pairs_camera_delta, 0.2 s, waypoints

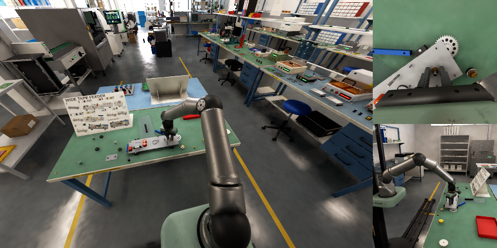R -121 109 935, 0 71 70, 96 21 -21, 25. Base. Camera 1566, 0 -72 -70

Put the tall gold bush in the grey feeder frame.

position x=+6 y=-14 z=-17
